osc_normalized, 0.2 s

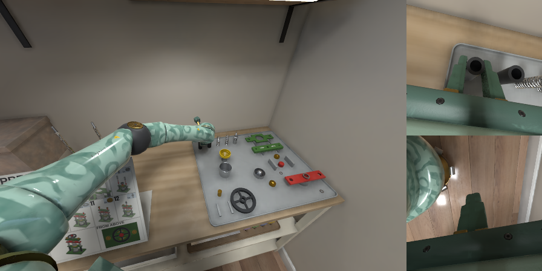R 151 -290 466, 19 -5 -98, 66 -73 17, 0. L 706 255 915, 60 36 -71, 52 -85 0, 23. Base. Head 20 38. Camera 137 29 1417, 74 27 -61, 34 -94 0

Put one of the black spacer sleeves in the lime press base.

[0.000, 0.000, 0.000, 0.000, 0.000, 0.000, 1.00, -0.001, 0.002, 0.050, 0.000, 0.000, 0.000, 0.62, 0.000, 0.000, 0.000, 0.000, 0.000]
